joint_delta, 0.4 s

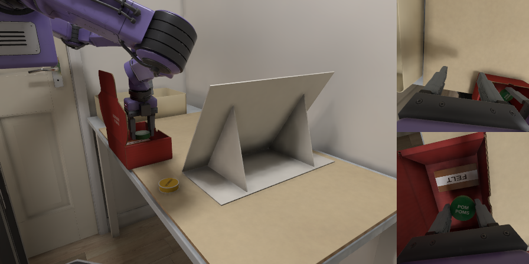R joints 62 34 83 115 35 86 -31, 347 -33 838, -1 14 -99, 100 1 0, 53. L joints 66 53 101 117 36 105 30, 450 181 942, 9 1 -100, 2 -100 -1, 70. Torso joints 826. Base. Camera 84 -839 1112, 49 81 -31, 85 -52 -2

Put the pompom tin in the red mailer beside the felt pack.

R447480487436472448499515 B500500500
